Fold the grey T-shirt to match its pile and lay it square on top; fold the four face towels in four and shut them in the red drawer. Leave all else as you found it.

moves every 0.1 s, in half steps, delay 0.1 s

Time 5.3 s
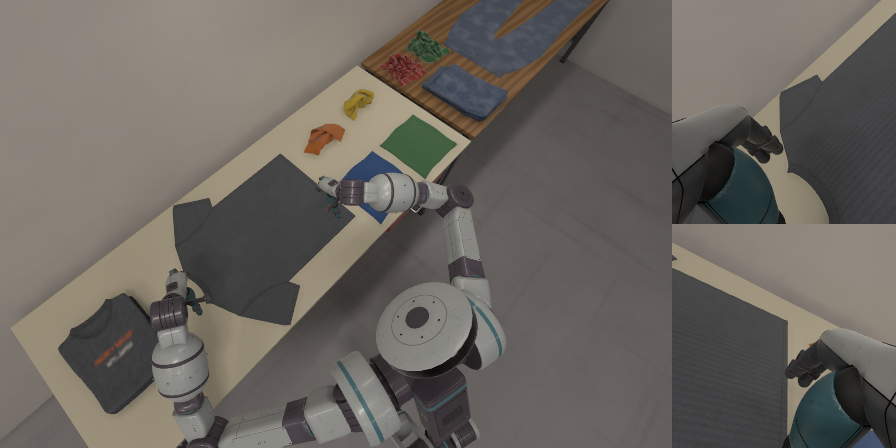C565 R503804419500600500449500586119t521486652i530630654m506630655e625788412 L384795323500600500551500414119t521513652i530370654m506370654e414809211

hold
R509482510500506500500 L489488482498496500500
R523454522498518500500 L473468453496490497500
R535432532498526500500 L461450431497484495500
R537426535498526500500e505450505 L458446422497484495500
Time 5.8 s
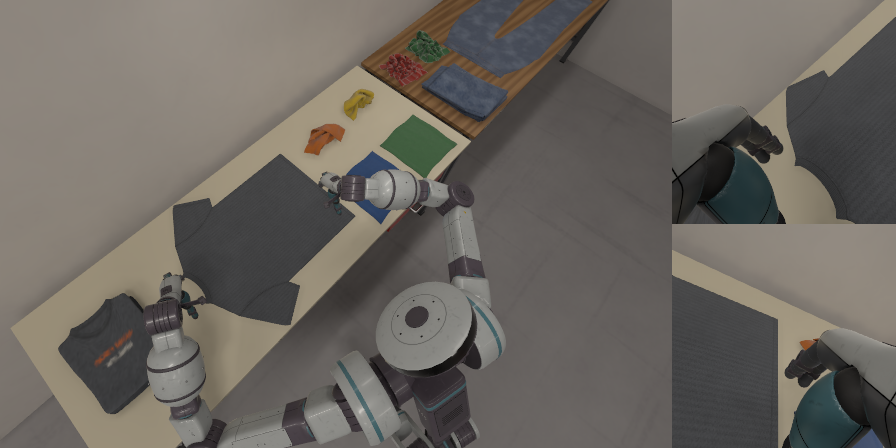C565 R506798422500600499456500590119t521486652i530630654m506630655e625787412 L381792318501600499555499416119t521513652i530370654m506370654e413807209

R536426537498526500500e513424504 L456448424497484495500
R536426538496528499500e524404502 L456450426495482495500e503438448
R536428537496528499500e525396498 L458450426495482495500e502432452
R536426537498528500500e528396492 L458446424494484497500
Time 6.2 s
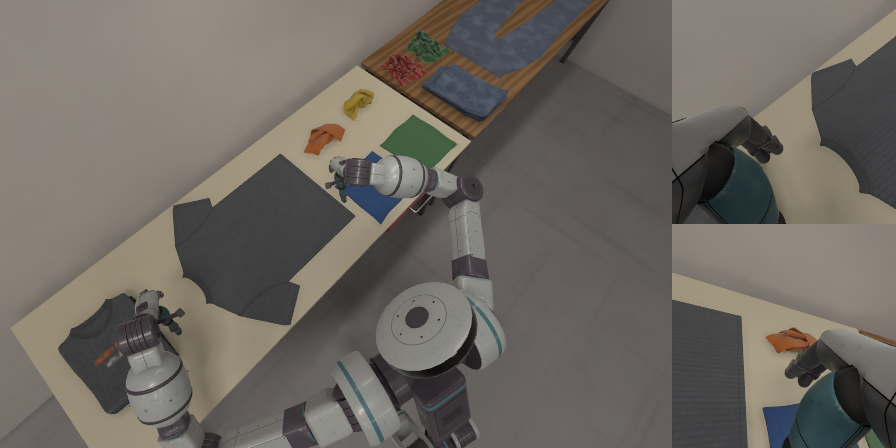C565 R513784430499600497474503597119t521486652i530630654m506630655e628773413 L372781302505600497564494424119t521514652i530370654m506370654e414798201

R538426537498528500500e524402490 L458448424494484497500e503480484
R536426537498526500500e521404485 L456448426494484497500e502460478
R536430537498526500500e517408483 L456450426495482495500e507442461
R536426537498528500500e513414480 L458448424495482495500e509436461
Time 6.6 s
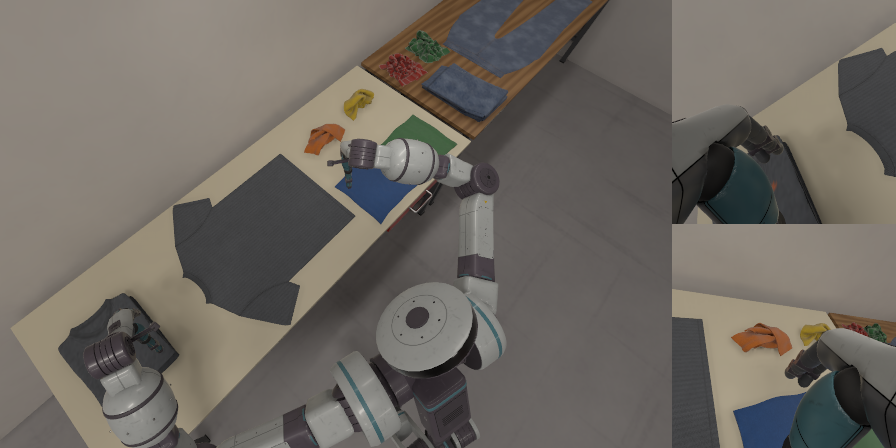C565 R521769437499600495493504600119t521486652i530630654m506630655e633753411 L363771287508600495572490432119t521514652i530370654m506370654e414790195

R537424535498528500500e508420479 L458446424494484497500e506450477
R537428535498526500500e506428479 L458448426494484497500
R534430538498526500500e497444483 L456450426494484497500
R536428538498526500500e488456488 L456450426494484497500
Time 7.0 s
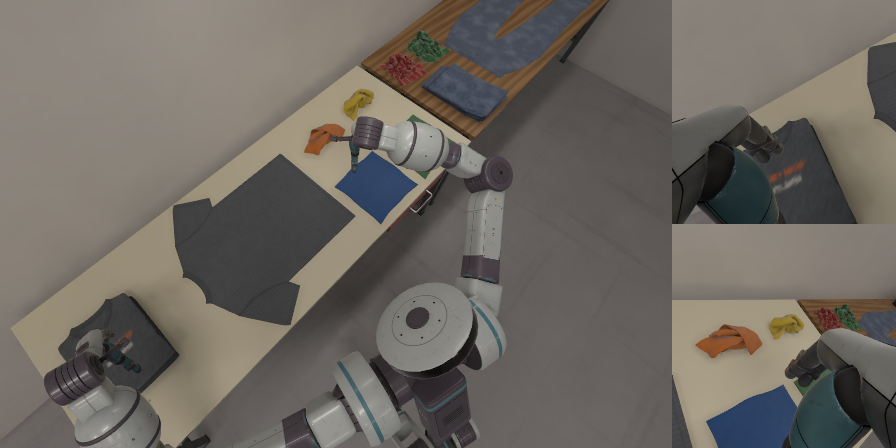C565 R529754445498600494513506599119t521486652i530630654m506630655e635736406 L355760271513599493580486441119t521514652i530370654m506370654e415779189

R536428537498528500500e486462489 L458448426494482497500
R537428535498528498500e484464489 L458448426495482495500
R537428535498526498500e482456485 L458448424494484497500
R535430536498526498500e486440475 L456450424494484497500
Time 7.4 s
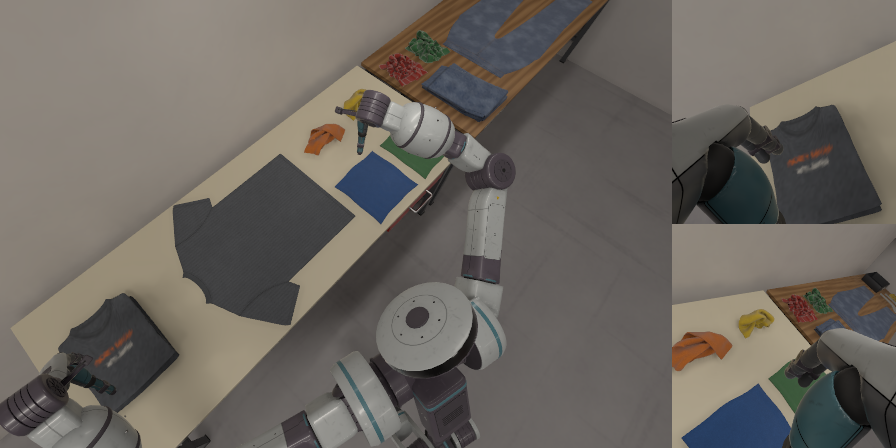C565 R536739452497600492532508594119t521486652i530630654m506630655e633728404 L346749255517598492585481452119t521514652i530370654m506370654e417767186

R526446529498520500500e492446476 L467464444496488497500
R512472512500510500500e496470487 L485480471498494500500
hold
hold
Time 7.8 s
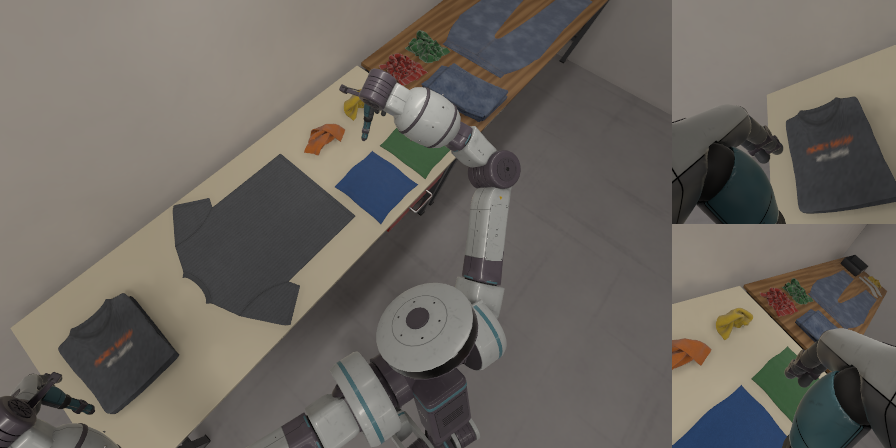C565 R541730456496600491543510590119t521486652i530630654m506630655e630719400 L341743245519598492588479458119t521514652i530370654m506370654e419757184

hold
hold
hold
R500498498
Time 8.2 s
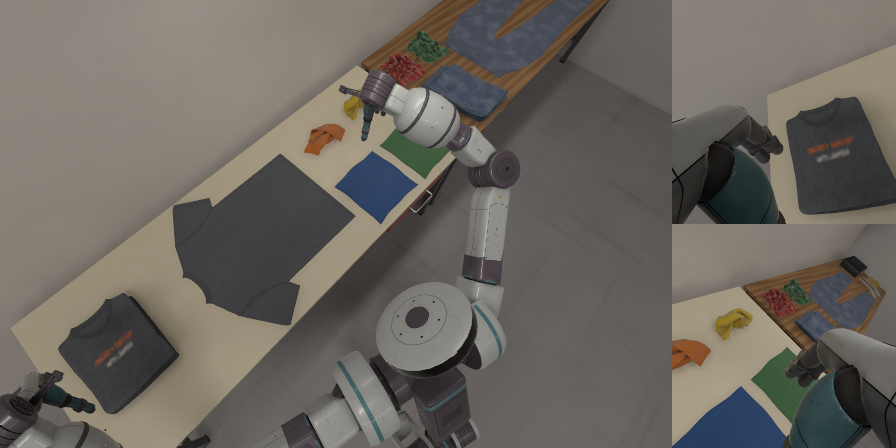C565 R540730457496600492543509590119t521486652i530630654m506630655e631719400 L341743246519598491588479458119t521514652i530370654m506370654e419757184

hold
hold
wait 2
B499499502
B496495511
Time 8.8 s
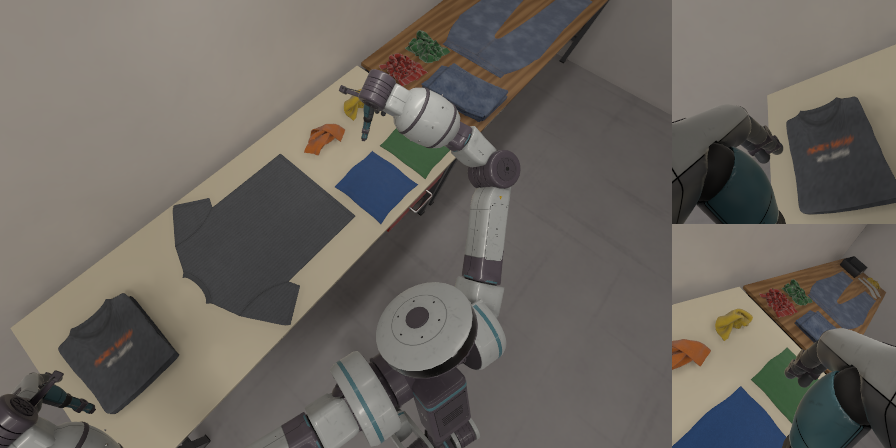C565 R540730457496600492543509590119t521486652i530630654m506630655e631719400 L341743246519598491588479458119t521514652i530370654m506370654e419757184

B490487527
B484478545
B480471558
B478467563
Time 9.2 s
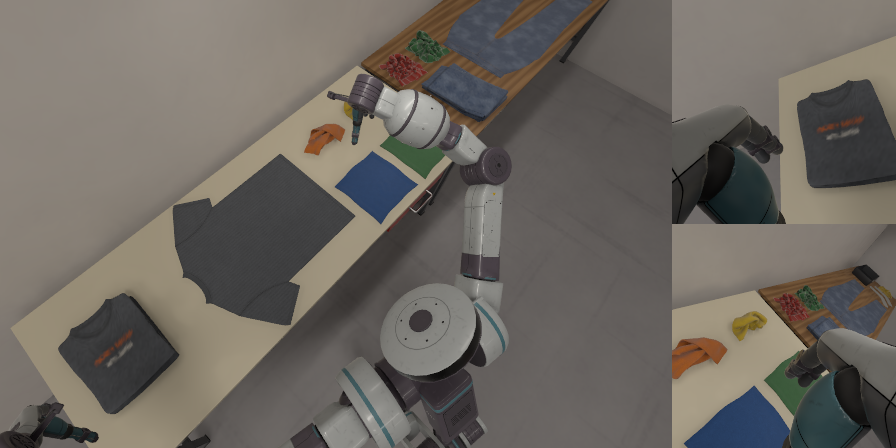C565 R529731452497600491534509593119t521486652i530630654m506630655e626719403 L349744224520598493592479466119t521514652i530370654m506370654e429757172

B479468562
L499500504 B482473554
B486480540
B492489522
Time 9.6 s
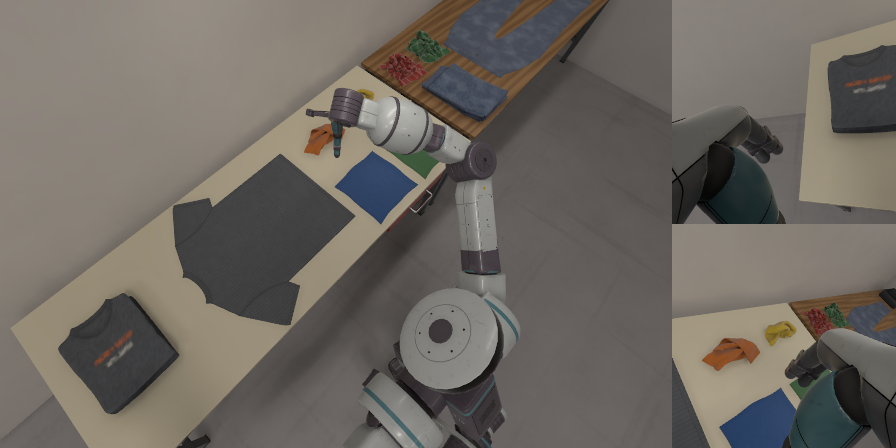C565 R511730439498600491518509598119t521486652i530630654m506630655e613719407 L372742185520598497596480482119t521514652i530370654m506370654e459757146

hold
hold
hold
hold
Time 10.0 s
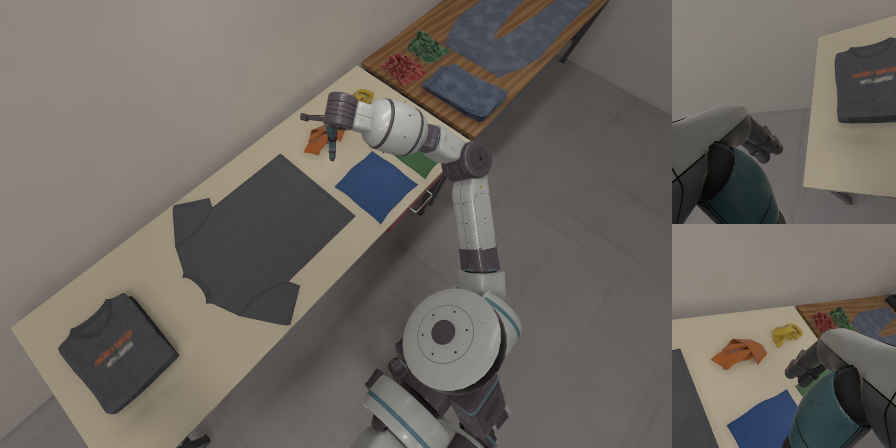C565 R508730438499600491516509598119t521486652i530630654m506630655e610719408 L374743180520598497596479484119t521514652i530370654m506370654e466757141

hold
hold
hold
hold
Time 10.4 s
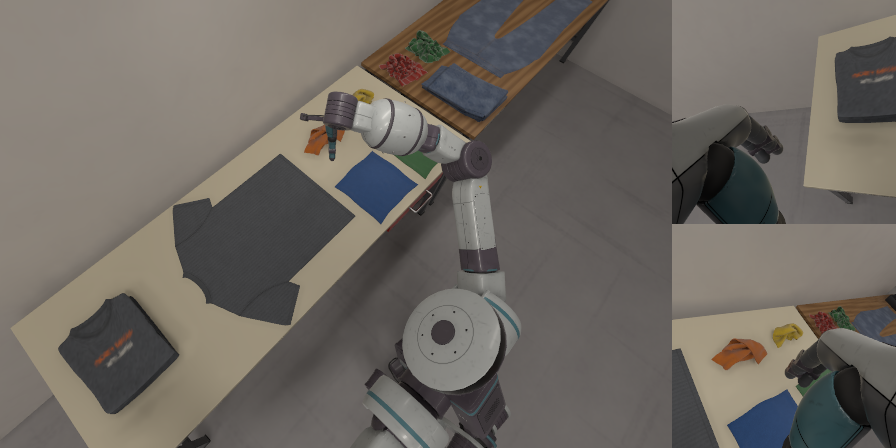C565 R508730437498600491516509598119t521486652i530630654m506630655e610719408 L375743180520598497596479484119t521514652i530370654m506370654e466757141

hold
hold
R505520497500494500500t500502501i500498501m500498500 L521516532500504502500t500498501i500502501m500502500
R507542493502488500500t500505501i500497501 L542536564502508502500t500495501i500503501
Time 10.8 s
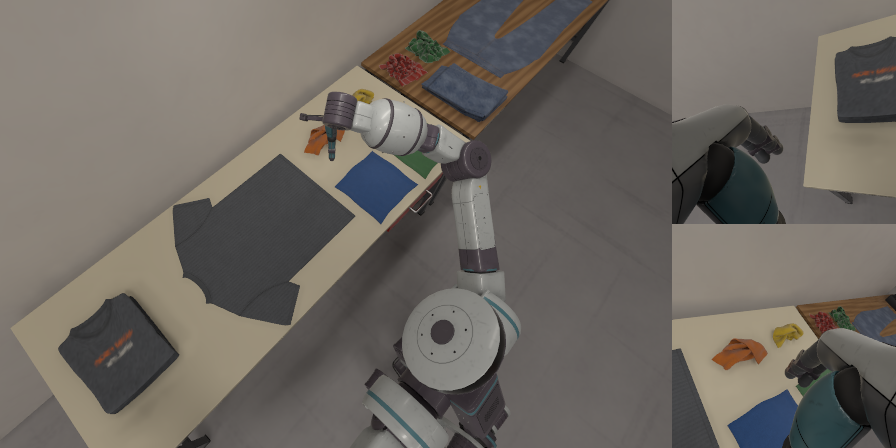C565 R508730437498600491516509598119t521486652i530630654m506630654e610719408 L375743180521598497596479484119t521513652i530370654m506370654e466757141

R507556493502484500500t500517504i500490503m500494501 L551548584502510502500t500484504i500510503m500506501
R505554493500484500500t500504501i500497501m500498500 L551546584502510502500t500496501i500503501m500502500
R507552493500484502500i500498500m500496500e534526514 L551546582502510502500i500503500m500504500e489566516
R508550491502484502500t500497499m500496500e536524512 L554546580502510500500t500502499i500499499m500504500e496554510
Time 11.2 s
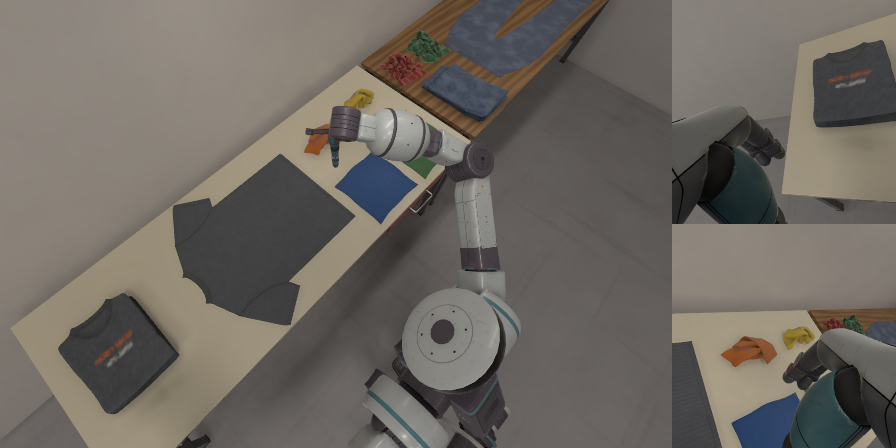C565 R510741436500600492505508600107t521497654i530623656m506626655e616725411 L384752196517598497596483477108t522504655i530377656m506374655e462774145

R510550491502484500500t500501499i500499499m500496500 L554544580502510500500t500499499i500501499m500504500e502538502
R510552491500484500500t500503499i500497499m500496499 L554544580502510500500t500498499i500502499m500504499e507532497
R507554493500484502500t500503500m500496500 L553546582502510502500t500497500i500504500m500504500e512520490
R507552493502484502500t500504500i500496500m500495500 L553546582502510502500t500496500i500504500m500505500e509518493
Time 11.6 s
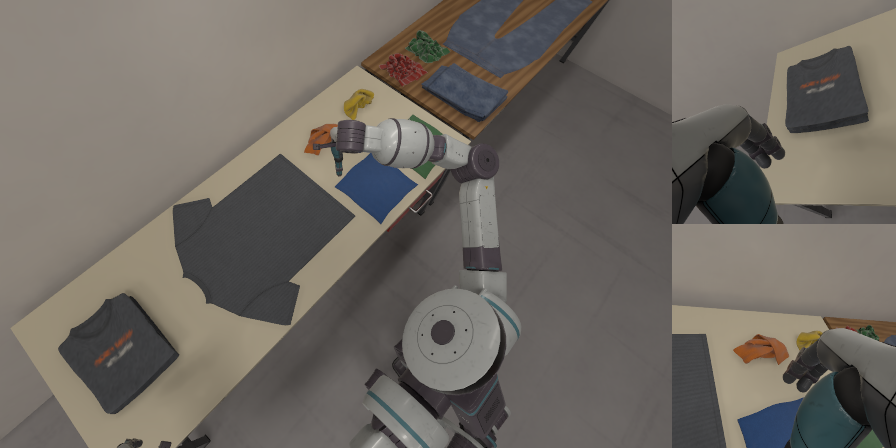C565 R511752434500600493493507600103t522497653i530620655m506621654e623730414 L395761212515599496594484471104t522504653i530380655m506380654e462784146

R508554491502484500500t500503500i500498500m500499500 L554546580504510501500t500496500i500505500m500505500e504520499
R508550491500484500500t500511501i500493501m500497500 L552546580504510501500t500492501i500505501m500502500
R508554491500484500500t499500500i500499500m500499500 L552548580504512501500t499500500i500499500m500501500
R507552493502484502500t500501500i500497500m500495500 L551546582504512503500t500498500i500502500m500504500
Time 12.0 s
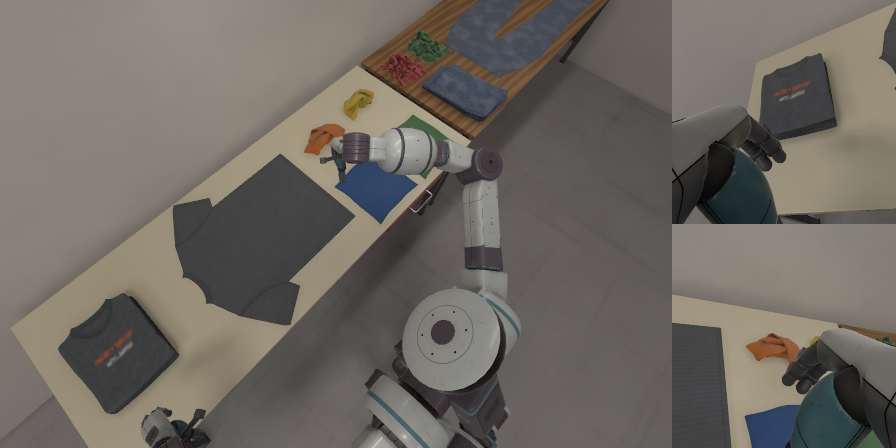C565 R513763432501600494482506598091t522504654i530615655m506617654e629736416 L405771228513599496592487464092t522497654i530385655m506384654e463787145

R507552493502484502500t500501499i500497499m500495500 L553546582504510503500t500499499m500505500
R507552493500484500500t500502500i500496500m500495500e530526505 L554546580504510503500i500504499m500505500
R508552491500484500500t500503500i500495500m500495500e528520503 L554546580502510502500t500497500i500503500m500505500
R508552491502484502500t500504500i500494500m500495500 L552546580504510503500t500495500i500504500m500505500
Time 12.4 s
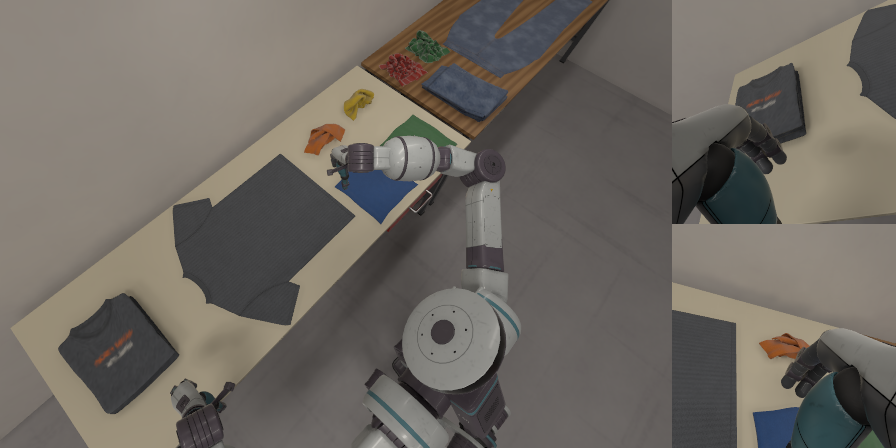C565 R514773431501600495470505595086t521505654i530612655m506612654e634742417 L416780245510599496590489457087t522496653i530388655m506389654e463788145

R508552491502484502500t500503500m500495500 L552544580504510503500t500495500i500505500m500505500
R509552493500484502500t500503500i500495500m500495500 L554544580504510501500t500496500m500505500
R507552493500484500500t500503500i500496500m500495500 L554544580504510503500t500496500i500505500m500504500
R509552493502484500500t500503500i500495500m500495500 L551546582504510503500t500496500i500505500m500504500
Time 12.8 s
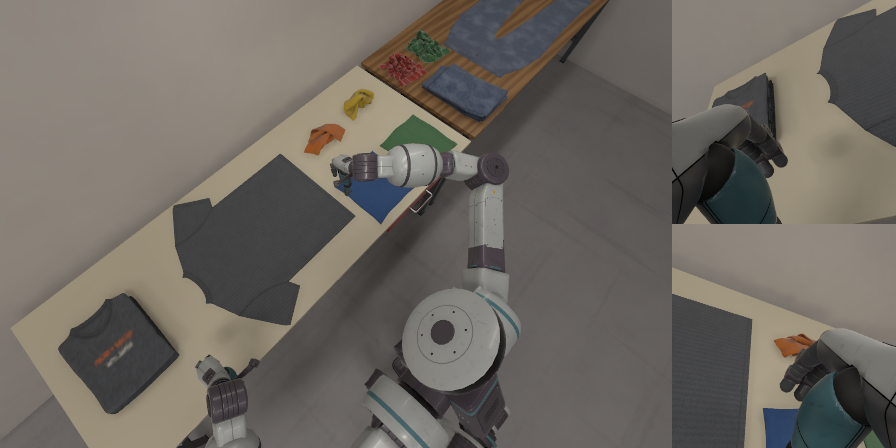C565 R516784429501600496459504591076t521508654i530605655m506605654e640748418 L426789261508600496587491451076t522491653i530393655m506396654e463777144

R508552491502484500500t500503500i500496500m500496500e524522500 L552544580504510503500t500496500i500505500m500504500
R508552491500484502500t500505500i500495500m500495500e529518499 L552544580506508503500t500496500i500505500m500505500e498358534
R507554493500486502500t500504500i500496500 L554546580506510503500t500496500i500505500
R507554493502484502500t500505500i500496500m500495500 L552546580506510503500t500496500i500505500m500504500
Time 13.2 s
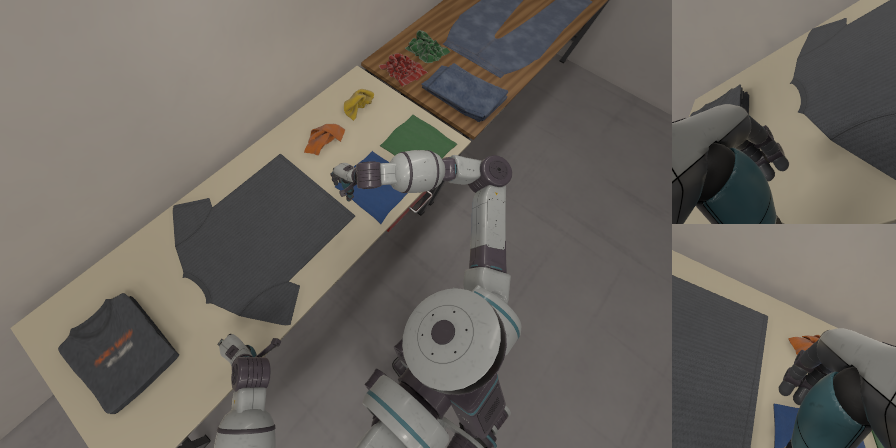C565 R518795427501600497449503586066t521513654i530599655m506599655e645752418 L437798277505600496584494446065t522486653i530399655m506401654e464746147

R508554491502484502500t500504500i500496500 L552546580506510501500t500496500i500505500m500504500
R509552493502484500500t500505500i500496500m500496500 L553546582506510501500t500496500i500505500m500505500
R508552491500484500500t500504500i500496500m500496500 L553546582504510503500t500496500i500504500
R507552493500484502500t500504500i500496500m500496500e523518496 L551546582504510503500t500496500i500505500m500504500
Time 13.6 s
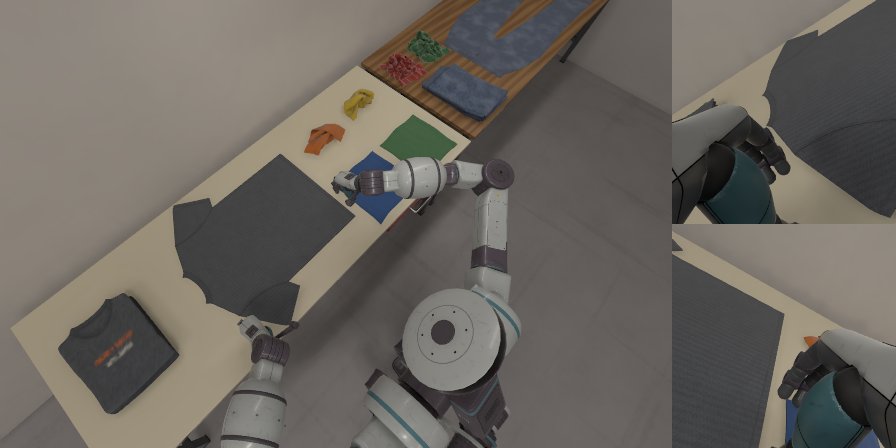C565 R519805425501600499440501580056t522518654i530594655m506594655e650758418 L447808294503600498580496440055t522481653i530406655m506406654e459725164

R507552493502484502500t500505500i500496500m500496500 L551546582504510503500t500496500i500504500m500503500
R508552491502484502500t500505500i500496500m500496500 L552546580504510503500t500496500i500504500m500504500
R508550491502484502500t500505500i500496500m500496500 L554542580504510503500t500496500i500504500m500504500
R507552493500486500500t500505500 L550542575504510503500t500496500
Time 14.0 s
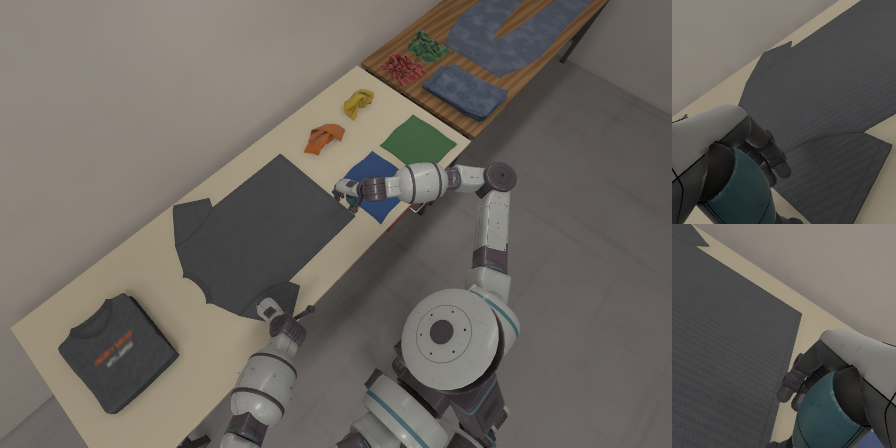C565 R520816423500600500431500572045t522524654i530589655m506589655e654762417 L457817310501600498576498435045t522477653i530411655m506411654e454714188

R505532495500490500500t500503500m500499500 L532528550t500496500
Rt500511498i500493499m500496499 L513512520t500493499i500505499m500502499
R500498498t500501500i501500500m499500500 Lt501486497i500509498m500505499
Rt499500500i500501500m500501500 Lt500501500i500499500m499500500
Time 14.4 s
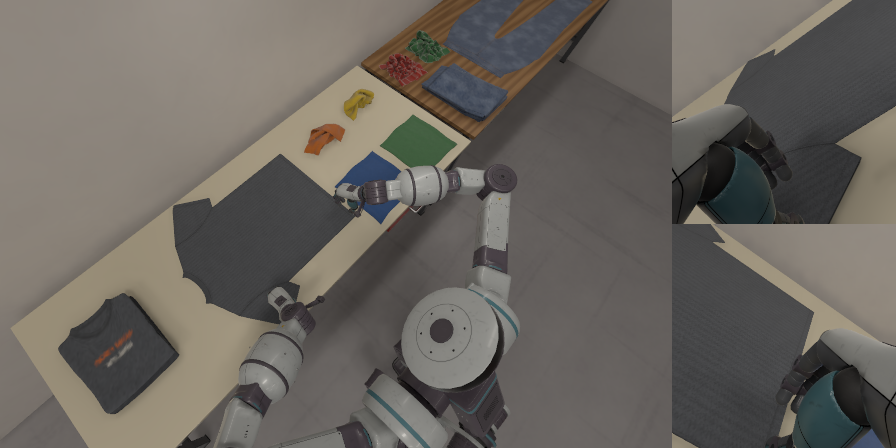C565 R521822423500600500427500568033t522531653i530584654m506586654e657765417 L463822319500600499573500432035t522470653i530416654m506414654e450711204

Rt500497501 Lt499504501m500498501
Rt500499500 Lm500497501
R500502502 L500502502
R499502504 L498502502
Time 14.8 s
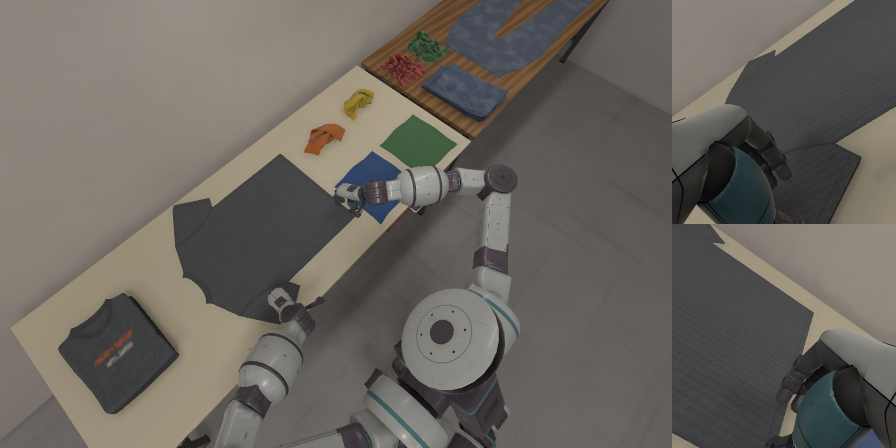C565 R521822423500600500427500568037t521529653i530587654m506588654e657765417 L463822319500600500573500432037t521471653i530414654m506413655e450711204

L498500502
hold
hold
R502520500e504500499 L497518493
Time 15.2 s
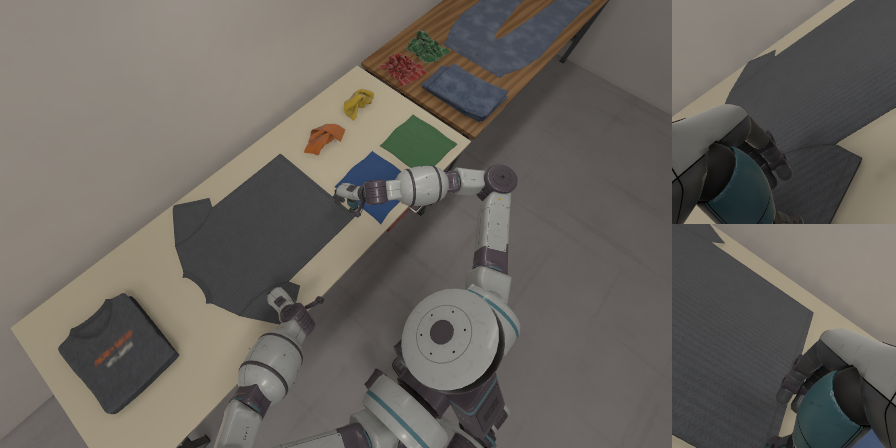C565 R521822423500600500427500568037t521529653i530587654m506588654e657765417 L463822319500600500573500432038t521471653i530413654m506413655e450711204

R502538502 L492536485e483526493
R501548504 L489548480e482538489
R501552504e500516500 L487552480e482542485
R501542504e502508500 L487544484e485532491
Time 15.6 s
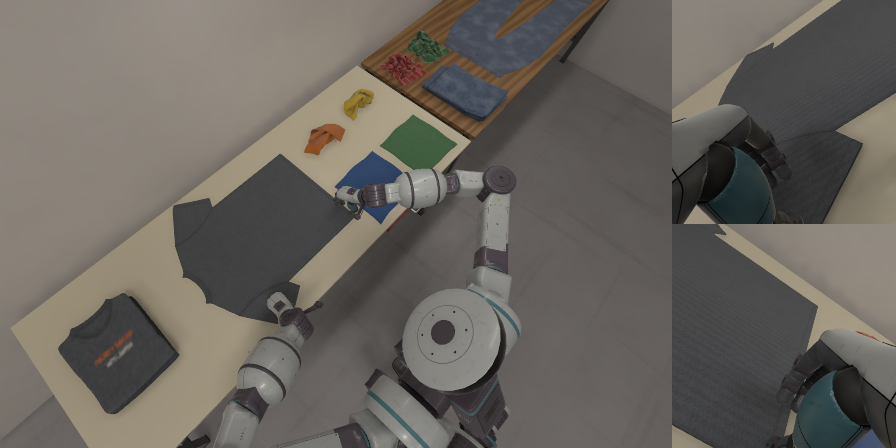C565 R522830424500600500427500568037t521529653i530587654m506588654e657767417 L461829316500600500573500432038t521471653i530413654m506413655e448716203

R504542503e500510500 L489544482
R502536502 L494534489
R500524502 L499524496
R500518502 L500516500
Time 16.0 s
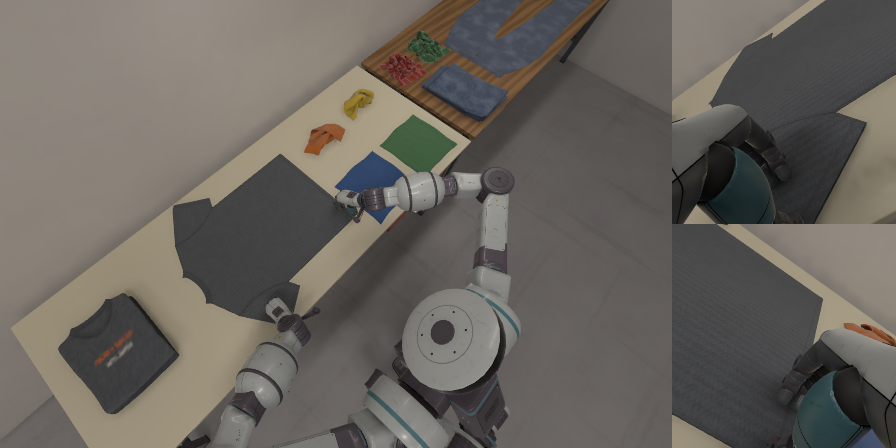C565 R522837424500600500427500568037t521529653i530587654m506588654e657769417 L459837313500600500573500432038t521471653i530413654m506413655e445722202

R500516500 L500516500
R500510500
L500510500
Lt501500500i500499500
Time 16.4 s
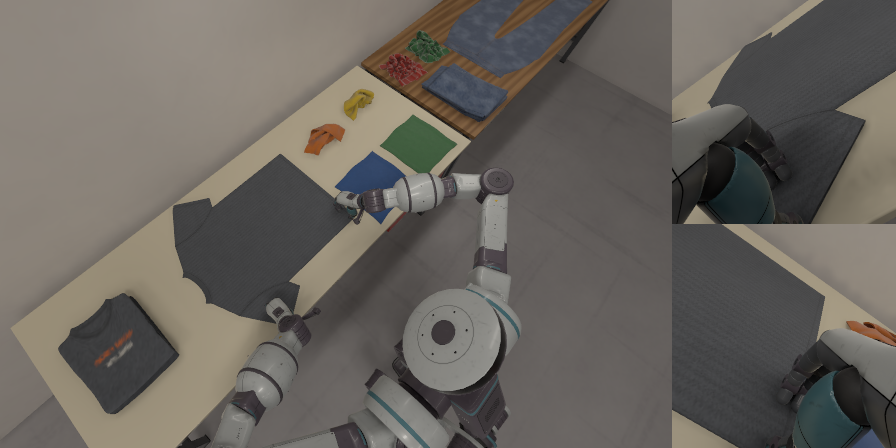C565 R522839424500600500427500568037t521529653i530587654m506588654e656770417 L459838313500600500573500432038t521471653i530413654m506413654e444723203

hold
Rm499499500
Li501499501
hold
R498502500 Lm500499500
hold
Li500498500
hold
Rm501500501 Lt501499501
hold
R500504500502500502500 L500510500502502500500i500498501m500499501
